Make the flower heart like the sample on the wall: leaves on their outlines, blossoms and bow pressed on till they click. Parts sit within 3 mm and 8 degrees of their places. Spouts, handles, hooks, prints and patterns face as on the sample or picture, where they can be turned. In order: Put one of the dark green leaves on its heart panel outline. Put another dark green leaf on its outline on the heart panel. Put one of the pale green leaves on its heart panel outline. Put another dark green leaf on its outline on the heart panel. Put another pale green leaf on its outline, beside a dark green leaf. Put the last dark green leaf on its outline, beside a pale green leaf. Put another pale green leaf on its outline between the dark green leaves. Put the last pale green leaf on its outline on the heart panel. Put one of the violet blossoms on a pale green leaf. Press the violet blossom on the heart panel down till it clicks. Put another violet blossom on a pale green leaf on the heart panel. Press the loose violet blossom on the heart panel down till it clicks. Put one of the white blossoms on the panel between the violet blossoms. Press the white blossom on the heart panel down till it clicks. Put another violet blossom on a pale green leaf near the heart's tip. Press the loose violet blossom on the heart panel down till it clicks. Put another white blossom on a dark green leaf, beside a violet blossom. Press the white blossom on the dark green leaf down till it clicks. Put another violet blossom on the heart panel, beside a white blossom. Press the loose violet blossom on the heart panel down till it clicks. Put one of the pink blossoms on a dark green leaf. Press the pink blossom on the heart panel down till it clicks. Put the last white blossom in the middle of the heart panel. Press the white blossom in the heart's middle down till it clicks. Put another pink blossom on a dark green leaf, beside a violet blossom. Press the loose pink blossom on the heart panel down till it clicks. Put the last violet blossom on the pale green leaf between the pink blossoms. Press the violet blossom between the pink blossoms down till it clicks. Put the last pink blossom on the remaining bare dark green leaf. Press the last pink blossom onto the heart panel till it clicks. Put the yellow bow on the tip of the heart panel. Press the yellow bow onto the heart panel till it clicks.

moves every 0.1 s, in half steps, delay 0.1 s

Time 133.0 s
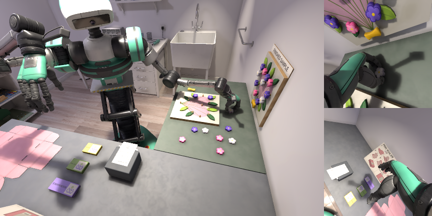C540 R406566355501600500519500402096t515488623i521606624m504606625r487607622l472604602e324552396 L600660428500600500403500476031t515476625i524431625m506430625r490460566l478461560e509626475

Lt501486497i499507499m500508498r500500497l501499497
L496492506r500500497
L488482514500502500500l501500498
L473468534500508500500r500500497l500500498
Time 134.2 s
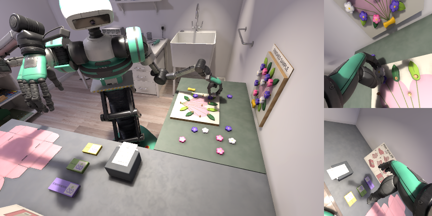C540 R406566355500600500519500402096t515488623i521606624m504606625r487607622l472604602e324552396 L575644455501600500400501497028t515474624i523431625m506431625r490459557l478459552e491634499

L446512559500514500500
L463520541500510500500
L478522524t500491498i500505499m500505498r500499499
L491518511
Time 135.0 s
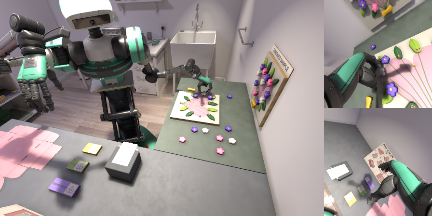C540 R406566355501600500519500402096t515488623i521606624m504606625r487607622l472604602e324552396 L564650466500600500400500506029t515475624i524431625m506432625r490457556l478458551e474635510

hold
L501506502500508500500e498494513
L499512503500512500500
L499514503500510500500
L498512501
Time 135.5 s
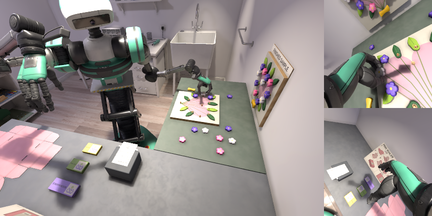C540 R406566355501600500519500402096t515488623i521606624m504606625r487607622l472604602e324552396 L564651466500600500401500511029t515475624i524431625m506432625r490457556l478458551e473635512

L500512500
L500512500
hold
Lt500489498
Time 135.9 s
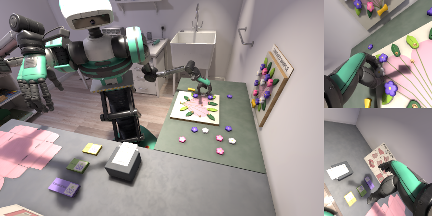C540 R406566355501600500519500402096t515488623i521606624m504606625r487607622l472604602e324552396 L564653466500600500401500512029t515475624i524432625m506432625r490457556l478458551e472635512

Lt500488497i499506499
Lt500486497m500506499
Lt500489498i499505499m500504499
L500504500t500496500i500502500m500502500
Lt500501500i500499500m500499500
Lt500501500i500498500
L500504500t501502500i500498500m500498500
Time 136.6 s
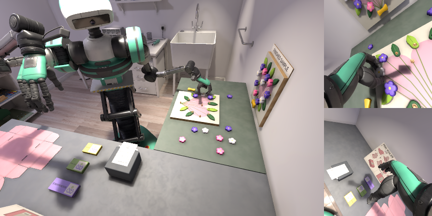C540 R406566355501600500519500402096t515488623i521606624m504606625r487607622l472604602e324552396 L564653466500600500401500512030t514476625i524431626m506432625r490457556l478458551e472635512

Lt501502500i500497500m500497500
L500496500t501504500i500497500m500496500
L498480501r500501502l500501501
L498466501t500495500i500504500m500503500r500502510l501503509
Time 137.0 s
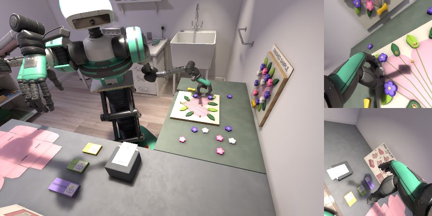C540 R406566355501600500519500402096t515488623i521606624m504606625r487607622l472604602e324552396 L564654466500600500401500512034t515478625i524428626m506429625r490457556l478458551e472635512

L497470499t500488500i500511500m500510500r500502510
L499484498t500486500i500513500m500512500
L500494500t500489500i500512500m500512500
Lt500495499i499503499m500502499
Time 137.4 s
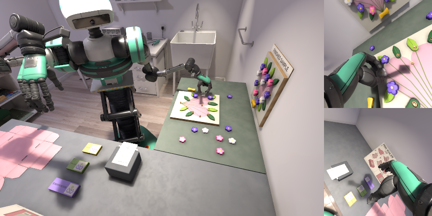C540 R406566355501600500519500402096t515488623i521606624m504606625r487607622l472604602e324552396 L563649466500600500401500512020t515470625i524436626m506435625r490460565l479461559e474634512

Lt500499500i500503500m500501500
Lt500498499i500502499m500501499
L500502500t500493498i500505499m500505499r500500499l500500499
L500504500t500498500i500501500m500503500r500500501l500499500
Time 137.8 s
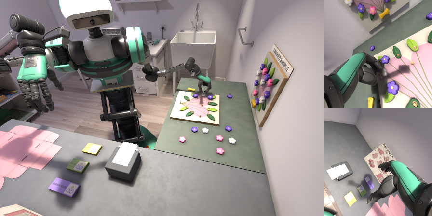C540 R406566355501600500519500402096t515488623i521606624m504606625r487607622l472604602e324552396 L563648466500600500401500512010t515466624i524442626m506440625r490460566l479461560e474634512

L500504500t500497499i499502500m501500500r500500499l500500499
L500506500t500503501i500498501m500500501r500500501l501500500
L500512500i500499500
L500518500
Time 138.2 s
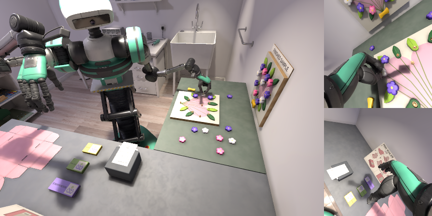C540 R406566355501600500519500402096t515488623i521606624m504606625r487607622l472604602e324552396 L564649466500600500401500512004t515462623i523444625m506442625r490460566l479461559e474634512

L500518500
L498522501
L500522500t500500501m501499501
hold
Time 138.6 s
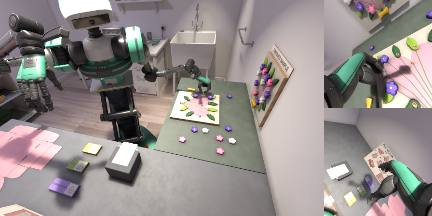C540 R405566355501600500519500402096t515488623i521606624m504606625r487607622l472604602e324552396 L564650466501600500401501512005t515463624i523444625m506443625r490460566l479461559e473635512

Li501498501
L501524502t499501501
L501522502t499505501i500496501m500496501
L500510500t499509500i500491500m500492500
L502498499t499506500i500495500m500495500
L503488501t499513500i500490500m500490500
